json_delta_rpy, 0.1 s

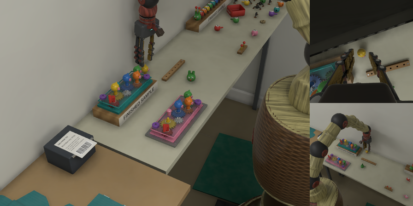R 695 -231 76, 10 -3 -99, -52 -86 -3, 44. Base. Camera 247 1080 931, 23 -75 -62, -96 -28 -2

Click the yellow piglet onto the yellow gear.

{"arm": {"position": {"x": -1.1, "y": 0.2, "z": 0.2}, "rotation": {"roll": 0.0, "pitch": 0.2, "yaw": 0.3}}}
